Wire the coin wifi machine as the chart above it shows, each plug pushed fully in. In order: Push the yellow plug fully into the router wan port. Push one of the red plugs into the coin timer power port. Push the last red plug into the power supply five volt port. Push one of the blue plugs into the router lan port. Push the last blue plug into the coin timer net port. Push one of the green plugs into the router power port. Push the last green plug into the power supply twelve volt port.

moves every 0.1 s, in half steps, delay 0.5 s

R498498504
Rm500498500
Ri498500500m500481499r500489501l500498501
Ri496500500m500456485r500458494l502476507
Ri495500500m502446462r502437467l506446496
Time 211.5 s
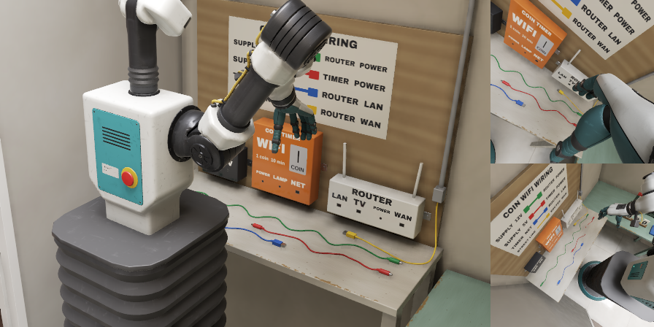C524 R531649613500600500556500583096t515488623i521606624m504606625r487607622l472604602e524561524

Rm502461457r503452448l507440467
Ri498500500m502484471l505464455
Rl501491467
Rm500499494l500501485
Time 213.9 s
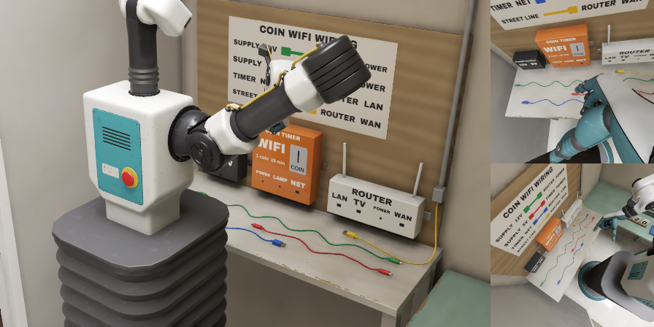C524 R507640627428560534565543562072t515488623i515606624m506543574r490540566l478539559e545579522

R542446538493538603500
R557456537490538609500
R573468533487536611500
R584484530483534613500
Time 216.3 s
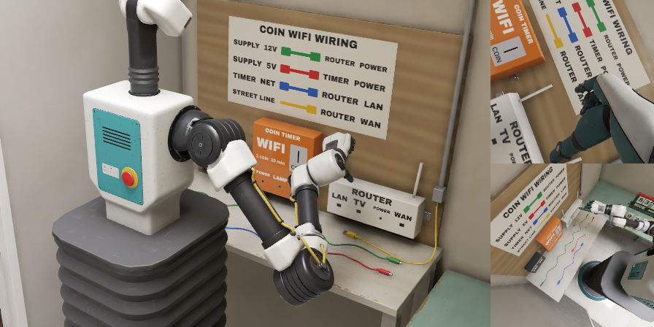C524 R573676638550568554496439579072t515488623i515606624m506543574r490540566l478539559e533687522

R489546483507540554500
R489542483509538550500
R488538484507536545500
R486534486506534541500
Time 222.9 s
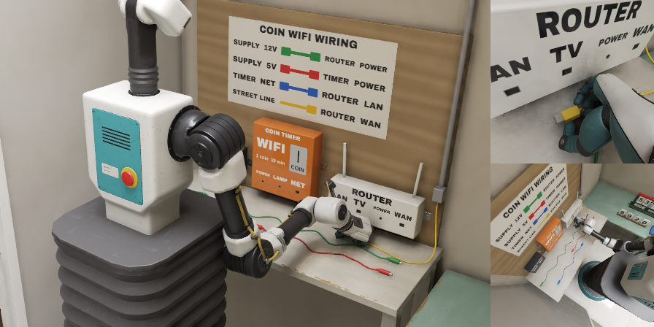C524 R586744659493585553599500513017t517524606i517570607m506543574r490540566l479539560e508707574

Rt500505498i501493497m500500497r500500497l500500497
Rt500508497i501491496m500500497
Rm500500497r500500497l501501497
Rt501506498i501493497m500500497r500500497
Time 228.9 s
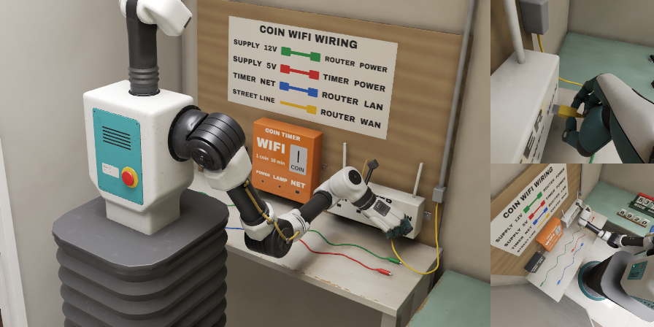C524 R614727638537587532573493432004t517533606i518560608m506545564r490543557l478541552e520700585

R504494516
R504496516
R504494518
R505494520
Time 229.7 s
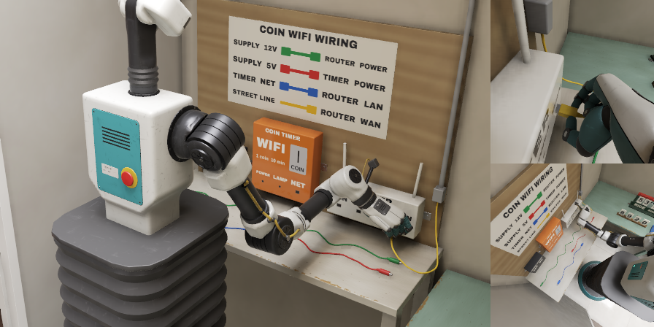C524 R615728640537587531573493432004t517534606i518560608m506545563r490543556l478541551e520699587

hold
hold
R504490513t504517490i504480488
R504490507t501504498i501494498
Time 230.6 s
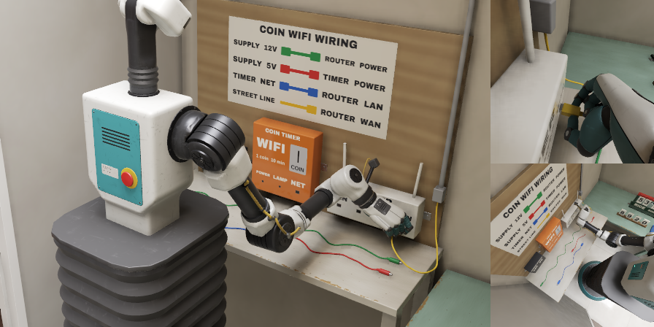C524 R615728641537587531572494431002t515536605i518561609m506545563r490543556l478541551e521698589

R486496477510478502500i500500499m500500506r500498505l501498505
R489496486507486502500i500499500m500500505r500500503l501499503
Rm500499505l500500503
Rr500500502l500500502
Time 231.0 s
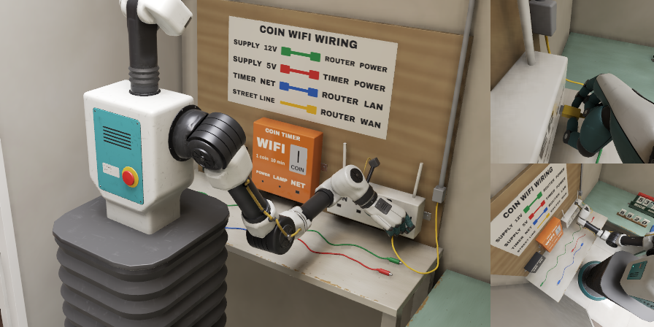C524 R615727640535587535576495435010t515530605i518565608m506545564r490543557l478541552e521700583

Rt501500500
Rl501500501
Rt501505500i501495500r500499502l501499502
Rt500505500
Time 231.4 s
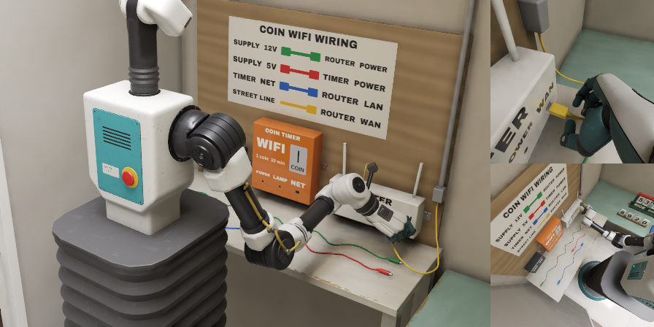C524 R613727636530585544583500444012t517528606i518566608m506544572r490542563l478540556e520703575

Ri500495500
Ri500495500
Rt500501500
Rt500502500
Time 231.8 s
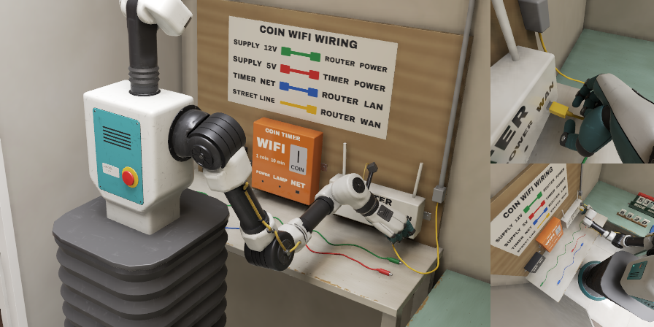C524 R613727636530585544583500444011t517528606i518566608m506544574r490541564l478540558e520703575

Rt500503500
Rt500501499i500497499l500501499
Rt501507496i502492495m500500498r500500498l500501498
Rt502513493i503487492m500500497r500500497l501500497
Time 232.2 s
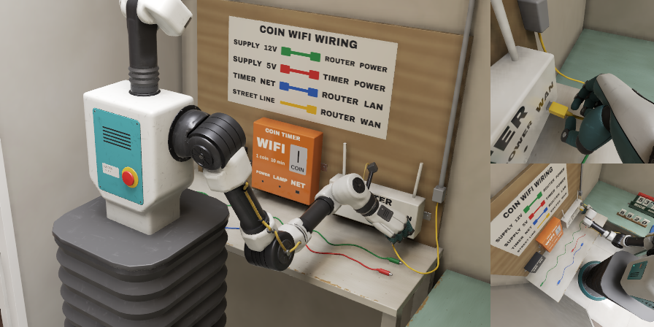C524 R613727636530585544583500444003t517533606i518559608m506544574r490540566l479539560e520703575

Rt500500501i499503501m500500501r500500501l500500501
Rt500500502i499504502r500500502
hold
hold
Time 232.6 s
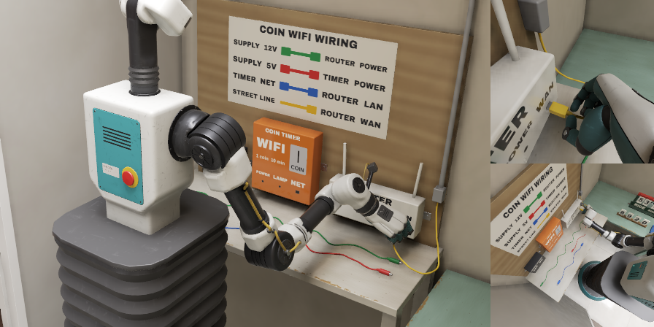C524 R613727636530585544583500444000t517536606i519556607m506544574r490540566l479539559e520703575

R499496501t500500501i500499500
R498496504i500499500l501500500
R498496507
R498496510
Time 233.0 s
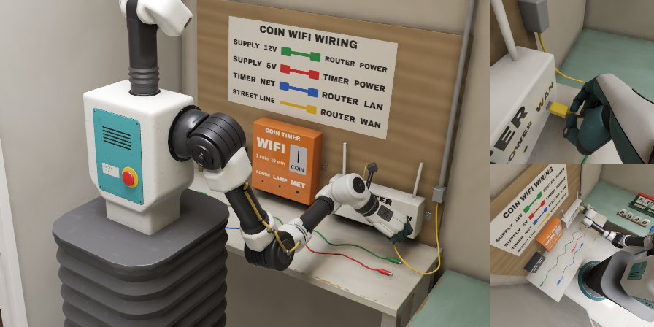C524 R613727636530585544583500444000t518537606i518557608m506543574r490540566l478539560e520703575

R500496511
R502494514t500500499
R502494517
R504492521
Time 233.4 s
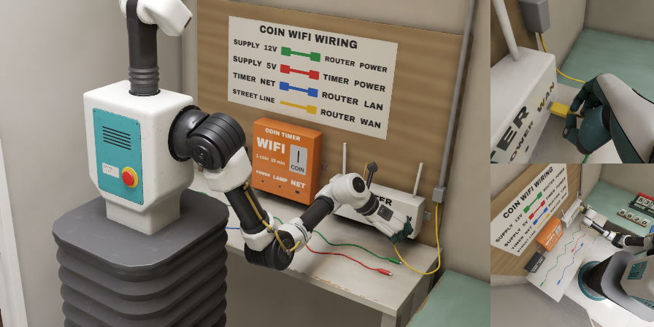C524 R613727637530585544583500444000t517537607i518557608m506544574r490540566l479539560e520703576

R505492523i500499500
R508492526
R508492526
R508492526i500499500
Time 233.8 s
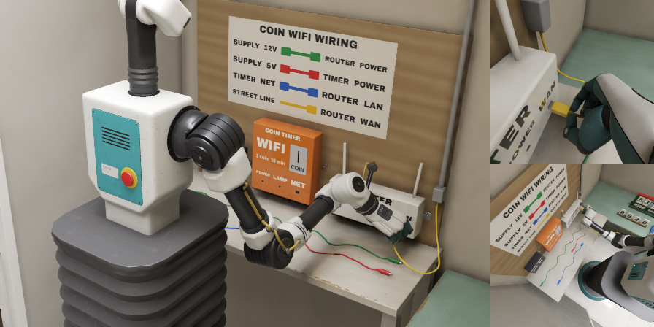C524 R613727637530585543582500443000t517537607i518558608m506544574r490540566l479539560e520702577

Rt501504498i501496499m500500498r500500498l500500499
Rt502508496i502492497m500500497r500500497l500500497
Rt502512493i502488494m500500497r500500497
Rt502511494i502487494m500500497r500500497l501500497
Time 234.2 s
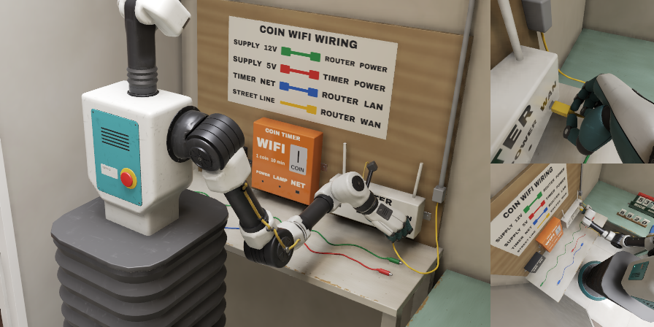C524 R613727638530585543582500443000t517537606i518558607m506544574r490540566l479539560e520702578

Rt502510494i502488494m500500497r500500497
R504494518t502509495i502489495m500500497r500500497l501501498
R505490520t500508495i498489495m500500497r500500497l500500498
R505490517i496491496m500500497l500500498
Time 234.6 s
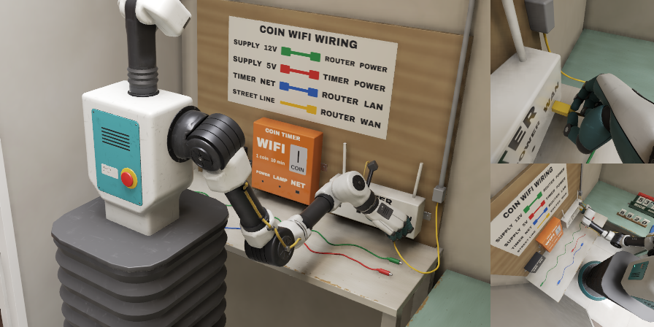C524 R614727638530585543582500443000t517540605i519558606m506544572r490540563l479539557e520702579

R504494507t502507496m500500497r500501497l500500498
R503496500t502505497i500492497m500500497l500501498
R501498499t502504498i501494498
R500498500t502504498m500501498r500501499l500501499
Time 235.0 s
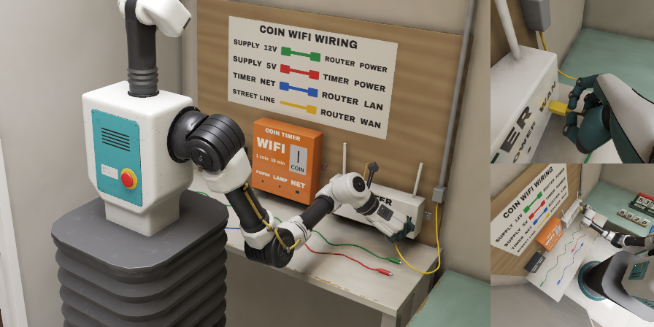C524 R614727638530585543582500443000t517540605i521557607m506544568r490540560l479540554e520702578

Rt502503499i501496499l500501499
Rt501502499i500497499r500501499
Rt501501500i500498500m500500501r500501500l501500500
R500498500i500499500m500500503r500500502l501499502
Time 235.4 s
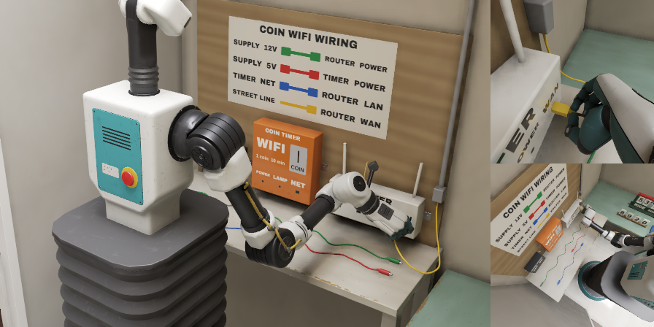C524 R614727638530585544583500444000t516539605i519556607m507544564r490541557l478540552e521702577

Rt501501500m500499504r500499503l501499503
Rt501500500i500501500m500500502l500500501
Rt501494502i499506501m500501503r500499504l500500503
R500498503t500489501i498512500m500500504r500499504l500499503
Rt500489500i499512500m500500504
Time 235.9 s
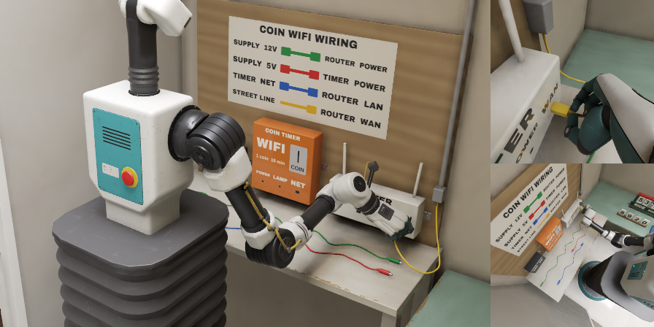C524 R614727638530585544583500444000t517538605i519556607m507545564r490542557l479541551e521702577

R497492500t500490500i499508500m500499505r500500502l500500502
R494488497t500495500m500499504r500500502l500500502
R493480493
R492470491r500500502l500500501
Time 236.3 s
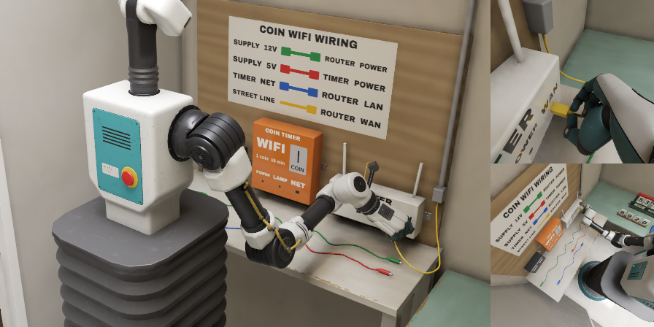C524 R614727638530585544583500444002t517535607i518560608m507545568r490541561l479540555e521702577

R491454470500508500500l500500501
R492440433500520500500
R495440399500530500500l501499501
R506452384500530500500
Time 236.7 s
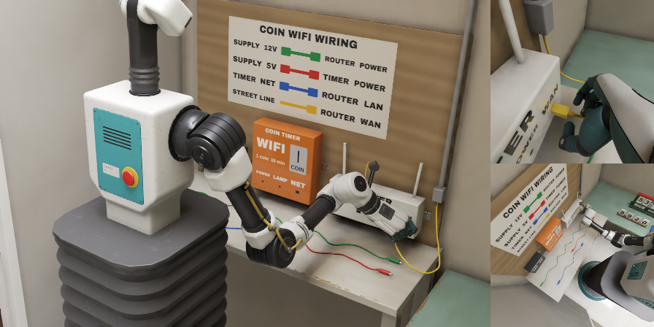C524 R614727638530585544583500444018t517524606i517570608m507543573r490540564l478540557e521702577

R511468379500528500500
R517478379499526501500
R520482376499528501500
R523484376499530501500
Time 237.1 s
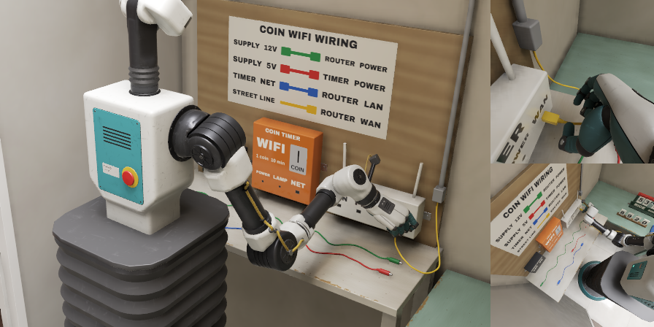C524 R613717628534585541577500437018t517524606i517570608m507543574r490540566l478540559e523702569

R517488401500530500500
R510492444499524499500
R502494479499516499500
hold
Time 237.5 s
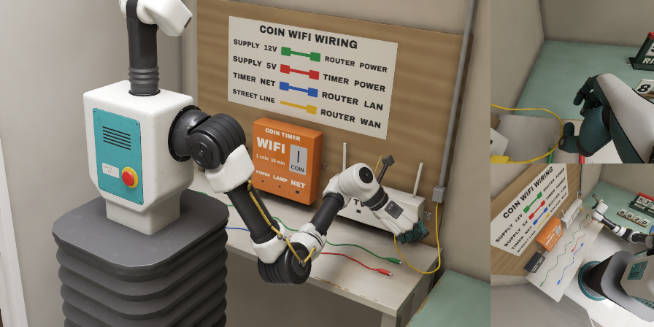C524 R616711604541585534564500423018t517524606i517570608m507543574r491540566l479539559e532698547

hold
hold
hold
B500500501
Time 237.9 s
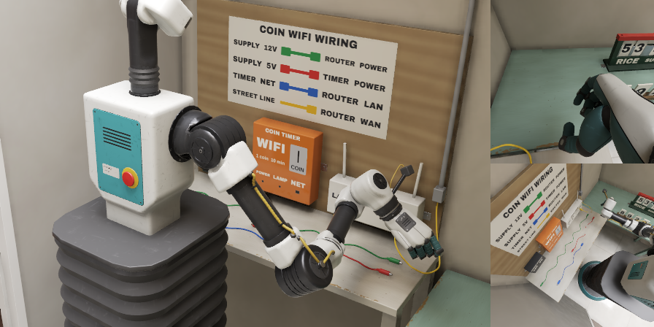C524 R620710586547585526549500413018t517524606i517570608m507543574r491540566l479539559e537691536

B498503507
B494510519
B489517533
R490492504500500500500 B485523546
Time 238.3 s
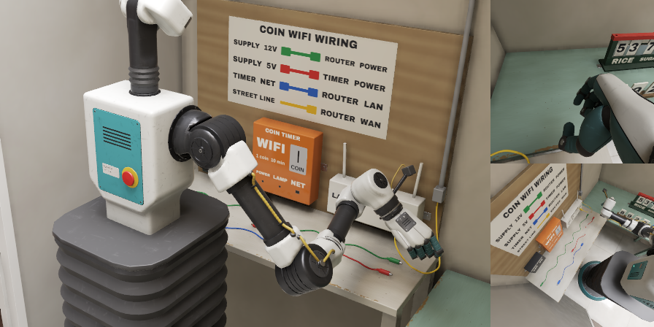C524 R620710586547585525547500412018t517524606i517570608m507543574r491540566l479539559e537691536

B482528557
B479533567
R499498498 B476536573
B475537576
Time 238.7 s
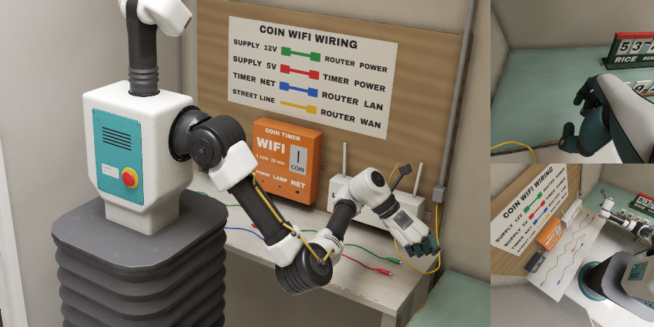C524 R616710595545585527552500414018t517524606i517570608m507543574r491540566l479539559e534692541

B474538577
B475537576
B477534571
B479531565
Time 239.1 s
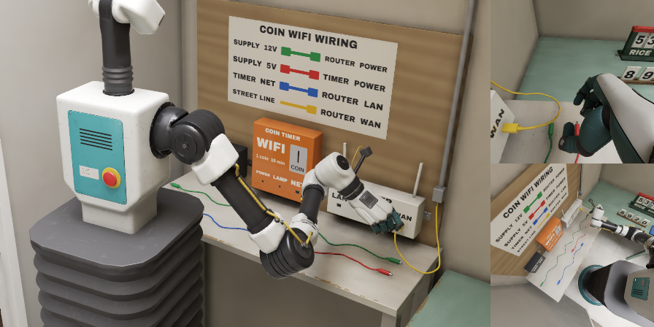C524 R594710626540585535566500425018t517524606i517570608m507543574r491540566l479539559e525692558

B482527555
B486522544
B490516531
B495508517
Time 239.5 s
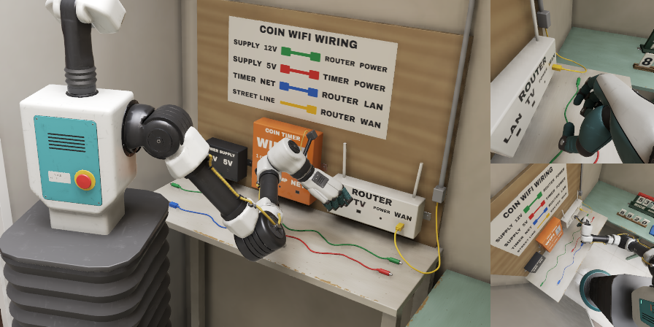C524 R563710655531585543581500442018t517524606i517570608m507543574r491540566l479539559e510691574

hold
hold
hold
hold
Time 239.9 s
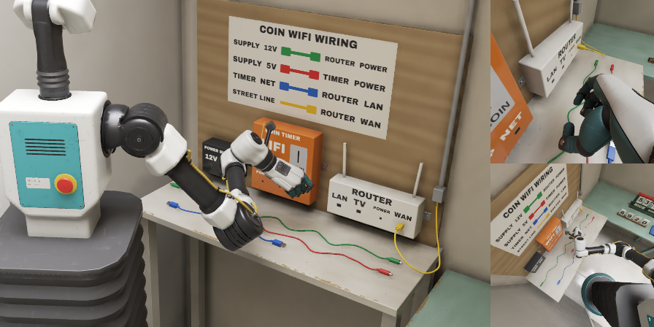C524 R542710669526585547588500452018t517524606i517570608m507543574r491540566l479539559e501691581

hold
hold
hold
hold
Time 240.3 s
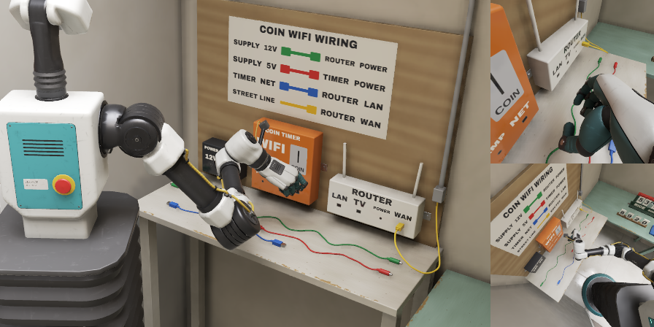C524 R540710671524585547589500454018t517524606i517570608m507543574r491540566l479539559e499691582

hold
E492500
E468499
E435498
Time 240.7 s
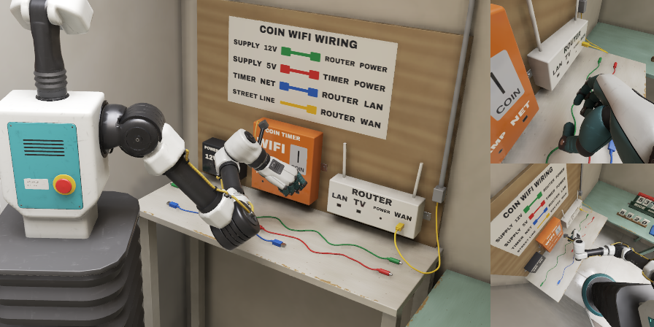C524 R539710670524585547589500454018t517524606i517570608m507543574r491540566l479539559e499691583

E402497
E382497
E379497
E396498
